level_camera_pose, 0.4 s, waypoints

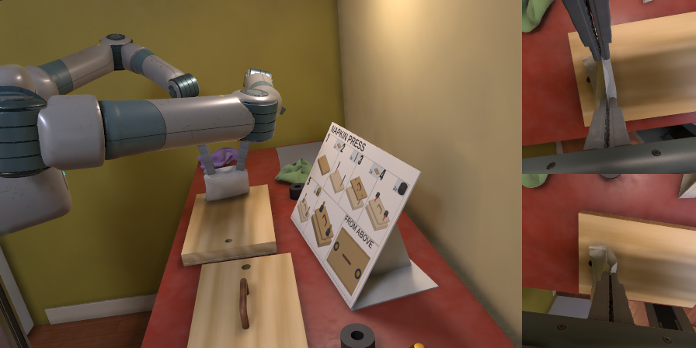R -122 422 1173, -34 94 -1, 4 0 -100, 2. L -214 422 1170, 12 99 1, 3 0 -100, 3. Base. Camera 565, -5 36 93, 99 14 0
R469606543466594499504500400002 L447606543512599501503500400003 B500500500

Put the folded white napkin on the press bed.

R470618512464587534503537407000 L448618511511592537503537407005
